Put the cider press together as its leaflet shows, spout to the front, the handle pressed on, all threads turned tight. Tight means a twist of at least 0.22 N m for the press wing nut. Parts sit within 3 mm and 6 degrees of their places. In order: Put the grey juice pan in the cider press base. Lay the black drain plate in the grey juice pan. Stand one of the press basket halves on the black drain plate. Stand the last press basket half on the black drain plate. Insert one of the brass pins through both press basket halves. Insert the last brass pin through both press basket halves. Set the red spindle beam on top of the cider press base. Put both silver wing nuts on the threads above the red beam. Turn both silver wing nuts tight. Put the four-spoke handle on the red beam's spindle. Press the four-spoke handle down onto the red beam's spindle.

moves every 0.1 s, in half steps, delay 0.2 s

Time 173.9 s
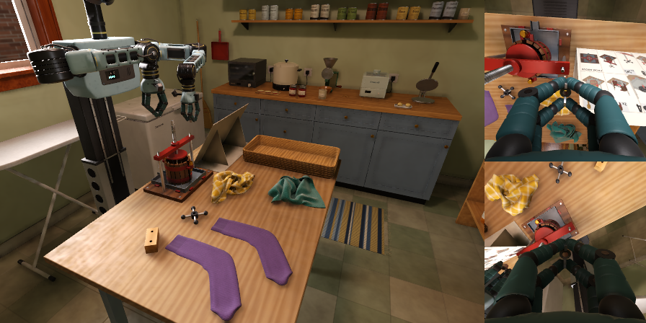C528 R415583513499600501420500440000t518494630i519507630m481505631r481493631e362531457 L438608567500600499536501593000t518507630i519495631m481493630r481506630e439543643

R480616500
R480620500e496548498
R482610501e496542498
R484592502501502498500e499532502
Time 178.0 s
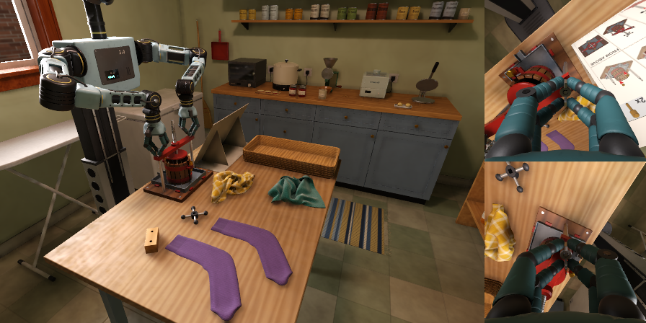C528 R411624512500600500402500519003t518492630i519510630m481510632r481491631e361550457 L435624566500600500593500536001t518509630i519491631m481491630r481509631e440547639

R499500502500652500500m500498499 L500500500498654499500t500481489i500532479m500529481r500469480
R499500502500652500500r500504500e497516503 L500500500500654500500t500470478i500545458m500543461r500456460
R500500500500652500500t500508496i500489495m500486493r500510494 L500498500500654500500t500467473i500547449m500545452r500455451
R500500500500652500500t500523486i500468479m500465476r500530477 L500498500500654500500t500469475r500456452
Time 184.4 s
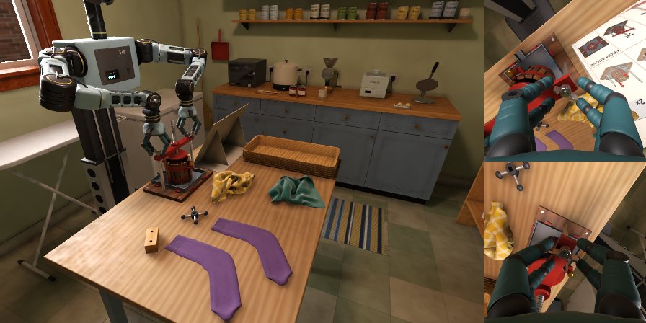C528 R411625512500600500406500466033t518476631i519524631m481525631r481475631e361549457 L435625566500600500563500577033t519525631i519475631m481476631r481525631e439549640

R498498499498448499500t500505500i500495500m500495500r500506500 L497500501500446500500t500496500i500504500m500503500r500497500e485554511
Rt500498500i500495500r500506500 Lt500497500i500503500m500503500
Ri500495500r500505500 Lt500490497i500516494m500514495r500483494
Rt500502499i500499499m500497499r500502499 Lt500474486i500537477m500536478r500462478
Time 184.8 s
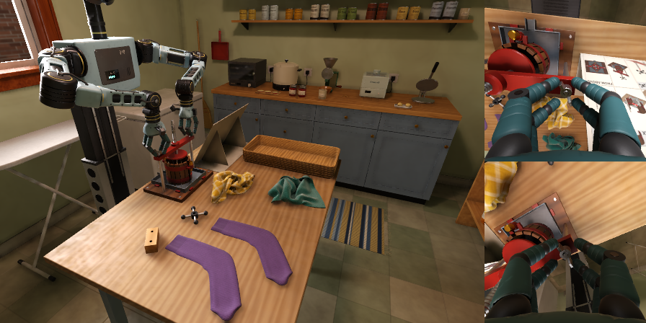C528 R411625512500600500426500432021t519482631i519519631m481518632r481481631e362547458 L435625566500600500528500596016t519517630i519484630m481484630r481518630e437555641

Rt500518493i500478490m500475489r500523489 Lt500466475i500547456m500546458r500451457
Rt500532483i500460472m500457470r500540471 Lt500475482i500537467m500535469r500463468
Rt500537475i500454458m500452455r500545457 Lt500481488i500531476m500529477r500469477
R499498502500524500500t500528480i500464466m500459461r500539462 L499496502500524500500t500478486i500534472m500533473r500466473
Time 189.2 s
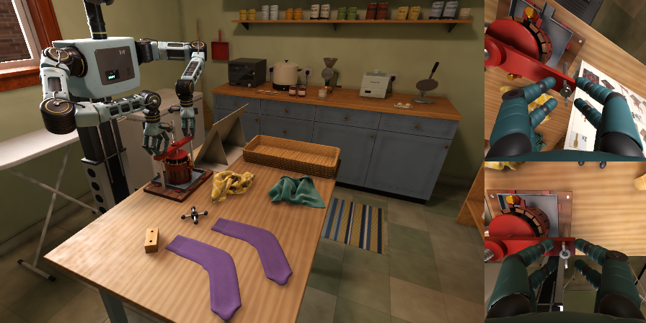C528 R411625512500600500462500408030t518476631i519522630m481524631r481478630e354569461 L435625566500600500491500600029t519523630i519477630m481478630r481523630e441539636

R499498502501388498500t500499500 L497498501500394500500e500502500
R499498502500360500500r500499500 L497498501500366500500m500499500
R497500501500348500500 L497498501500356500500
R497498501500342500500e512472492 L497500501500352500500
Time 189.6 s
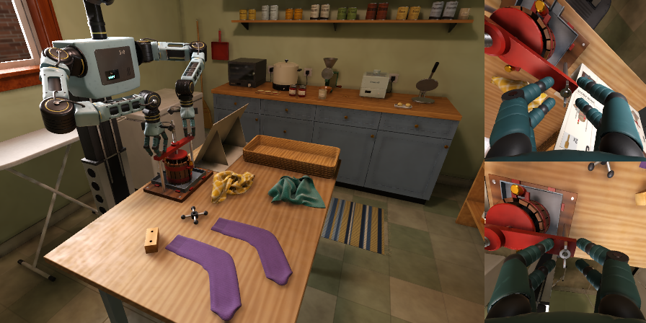C528 R411625512500600500495500400032t518476631i519524631m481524631r481476631e354567460 L435625566500600500459500591032t519524631i519476631m481476631r481524631e441540636

R497500501500340500500 L498500504500350500500
R497498501500340500500 L499498502500350500500
R497498501500342500500 L497498501500350500500
R497498501500342500500 L497498501500350500500
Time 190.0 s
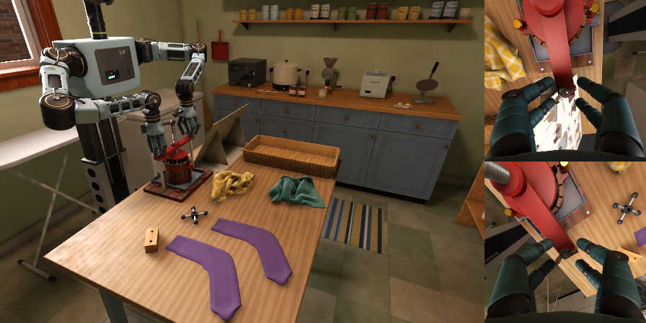C528 R411625512500600500577500436033t518475631i519524631m481524631r481476631e356563459 L435625566500600500404500528032t519524631i519476631m481476631r481524631e441542637

R497500501500342500500e510474496 L497498501500350500500e501510503
R497500501500340500500 L497500501500350500500
R497498501500340500500 L497500501500350500500
R497498501500340500500 L497500501500350500500
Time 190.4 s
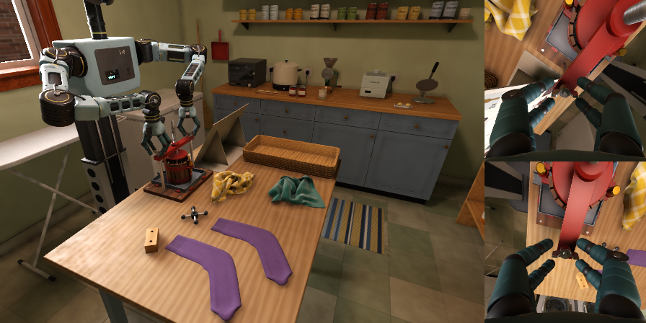C528 R411625512500600500600500503033t518475631i519524631m481524631r481476631e357560458 L435625566500600500408499460032t519524631i519476631m481476631r481524631e440544638

R498498499500342500500 L497498501500350500500
R497498501500342500500 L497498501500350500500
R499500502500342500500e512476498 L497498501500350500500
R499500502500340500500 L497500501502350501500
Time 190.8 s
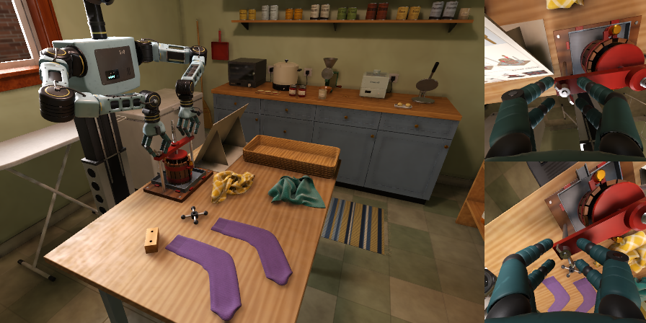C528 R411625512500600500564500577033t518475631i519524631m481524631r481476631e358557458 L435625566500600499463499407032t519524631i519476631m481476631r481524631e440546639

R500500500500340500500 L499500502502350501500e498512499
R497498501500340500500 L499500502502350501500
R497498501500342500500 L499498502500350500500
R497498501500342500500 L497498501500350500500
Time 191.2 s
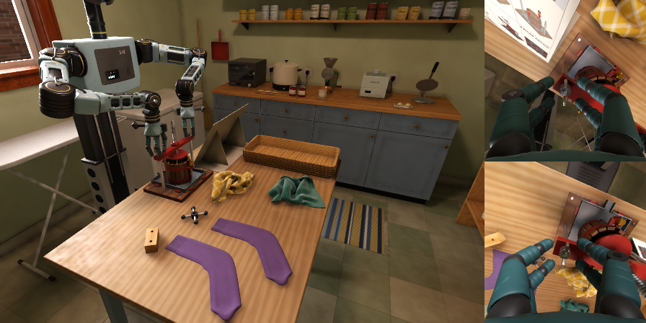C528 R411625512500600500476500597033t518475631i519524631m481524631r481476631e359554458 L435625566499600500549500413032t519524631i519476631m481476631r481524631e439549640

R497498501498342499500e509480499 L497500501500350500500
R497498501498340499500 L497500501502350501500
R497498501500340500500 L497500501502350501500e498510499
R497500501500340500500 L497498501502350501500
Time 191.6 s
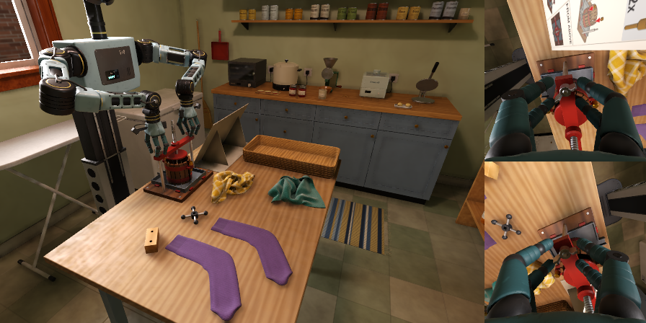C528 R411625512500600500418500557033t518475631i519524631m481524631r481476631e361551457 L435625566500600499593500464032t519524631i519476631m481476631r481524631e439551641

R498500499500342500500 L497498501500350500500
R498498499500342500500 L497500501500350500500
R497500501500364500500t500511500i500490500m500490500r500510500e508482501 L497500501500350500500
R497500501500404500500t500510497i500485495m500486496r500515495 L497500501502350501500
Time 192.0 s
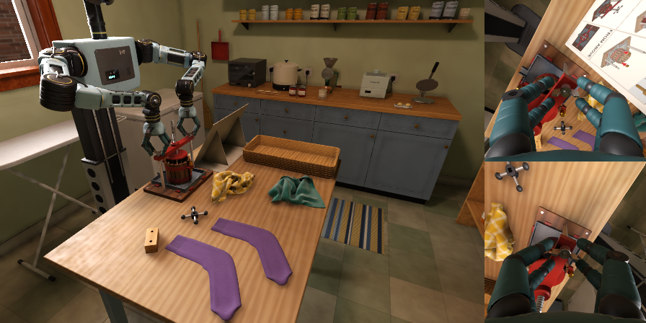C528 R411625512500600500403500477033t518475631i519524631m481524631r481476631e361549458 L435625566500600500592500540032t519524631i519476631m481476631r481524631e438553641

R499500502501446498500t500503500i500496500m500497500r500504500 L500500500500370500500t500490500i500510500m500510500r500490500
Rt500498500i500497500r500504500 L497500501500408500500t500490497i500515496m500514496r500485496
Rt500516494i500481492m500478491r500519492 L497500501500448500500t500496500i500503500m500503500r500496500
Rt500528486i500464477m500461476r500536477 Lt500497500i500499500m500503500r500501500
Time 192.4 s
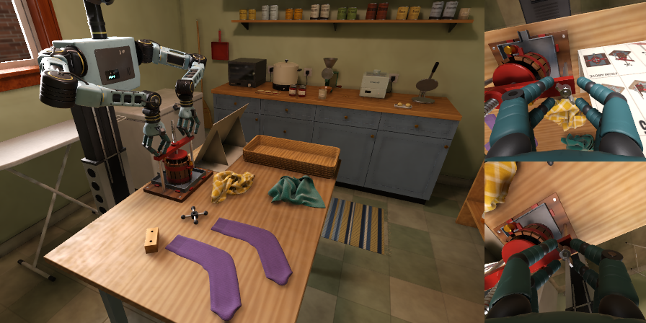C528 R411625512500600500427500432019t518481631i519516630m481519630r481484630e362547458 L435625566500600500535500594019t519517631i519482631m481482630r481518631e437556641

Rt500527486i500466476m500461475r500534476 Lt500492498i500514495m500512496r500485495
R498498499500500500500t500517490i500475482m500471480r500525481 Lt500476488i500536479m500534480r500464479
Rt500515493i500477485m500473483r500523484 Lt500467476i500548459m500545460r500452458
Ri500478485m500474484 Lt500475482i500538467m500537468r500461466
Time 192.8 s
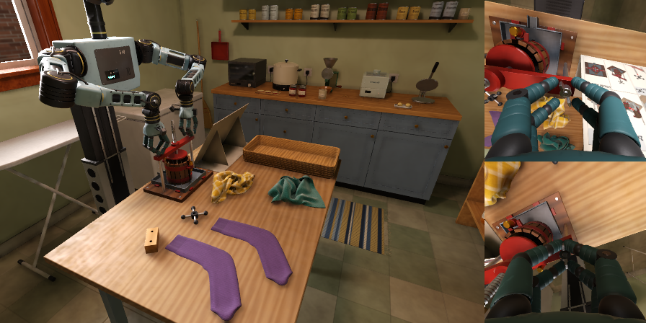C528 R411625512500600500428500431000t518491627i519505626m481509628r481495626e362547458 L435625566500600500525500597008t519511629i519487629m481490628r481513629e437557642

Rt500517491i500475482m500471480r500526481 Lt500480488i500531476m500531477r500467475
Rt500519489i500473479m500469478r500528478 Lt500486492i500525483m500525483r500474482
Lt500490495i500519488m500519489r500480488
Rt500518490i500474480m500470479r500527479 Lt500490495i500519489
Rt501517491i500475481m500471480r500526480 L500496500
Ri500475482m500472481r500526481
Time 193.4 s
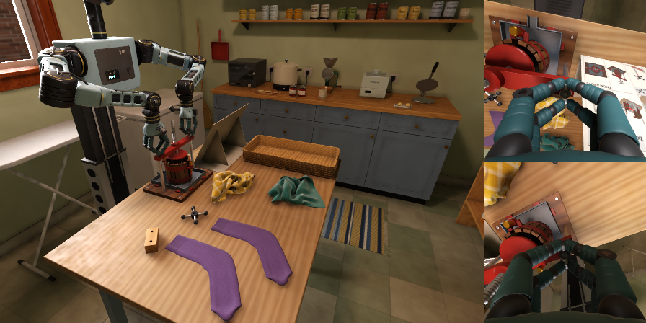C528 R411625512500600500428500431000t519491627i519505626m481509628r481495626e362547458 L435625566500600500525500597000t519508627i519493627m481494627r481508628e437557641

Rt500516491
Rt500516492i500476483m500472482
Rm500473482r500525481 Lt500490495i500518489m500519489r500480489
hold
R500498500500508500500t500519489i500471477m500468477r500530476 L497496501500508500500t500487493i500523486m500523485r500476485
R500498500500546500500t500525483i500465467m500461466r500536465 L499496502500546500500t500476484i500536470m500536469r500463468
R500498500500590500500t500526482i500464465m500460464r500536463 L499496502500590500500t500474481i500538464m500538463r500460462
R498498499500626500500r500537463 L499496502498626499500t500474481i500538464
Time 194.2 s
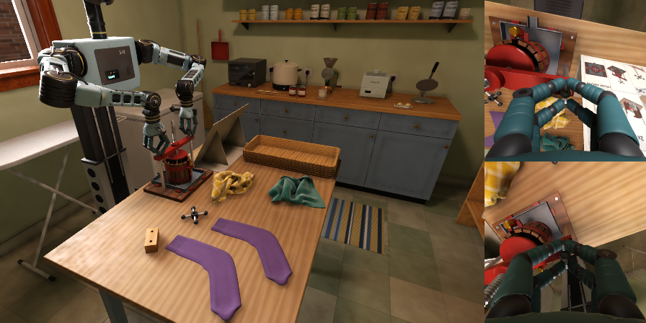C528 R411625512500600500421500438000t518491627i519504626m481509628r481495626e362547458 L435625566500600500535500594000t519507627i519494627m481494627r481508628e437557641

R498498499500646500500 L500496500498646499500
R498498499500652500500 L500496500498654499500e507478494
R498498499500656500500 L498496499501658498500
R498498499500656500500e497512501 L498496499501658498500
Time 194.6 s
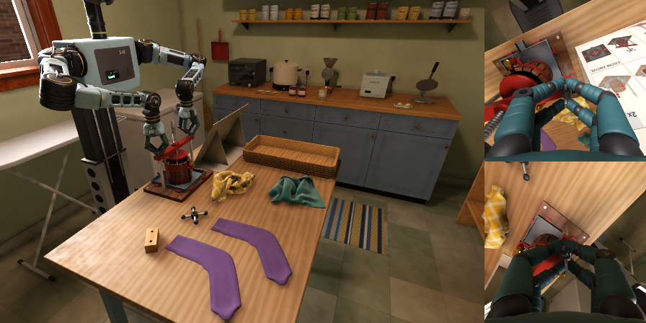C528 R411625512500600500400500496000t518491627i519504626m481509628r481496626e361550457 L435625566500600499584501555000t519507627i519494627m481494627r481507628e438555641

R498498499500656500500 L498496499500658500500
R498496499500656500500 L498496499500658500500
R498496499500656500500 L498496499500656500500e506478496
R497496501500656500500t500525484i500464464r500537462 L498496499498656499500
